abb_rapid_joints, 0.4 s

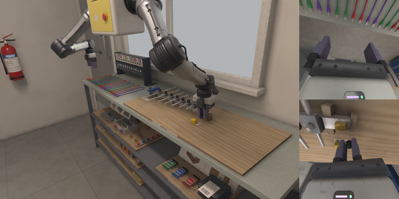R joints -40 49 0 107 41 -62 0, 177 -472 862, 0 0 -100, 24 -97 0, 16. L joints -51 17 54 117 48 -91 -33, 39 569 991, 0 0 -100, 0 -100 0, 94. Torso joints 558. Base. Camera -567 -1048 1337, 54 75 -38, 79 -61 -6
T_ROB_R: MoveAbsJ [-40.5,49.4,0.3,106.8,41.1,-61.8,0.5], vmax, fine, tool0;
T_ROB_R: g_MoveTo 16.5;
T_ROB_L: MoveAbsJ [-51.0,17.4,54.4,117.5,47.9,-90.6,-33.4], vmax, fine, tool0;
T_ROB_L: g_MoveTo 94.0;
Set_torso [557.5];
Set_base [0.0,0.0,0.0];

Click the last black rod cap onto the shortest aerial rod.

T_ROB_R: MoveAbsJ [-36.5,51.0,-0.1,118.3,40.4,-73.6,8.8], vmax, fine, tool0;
T_ROB_R: g_MoveTo 0.0;
Set_base [0.0,0.1,0.0];
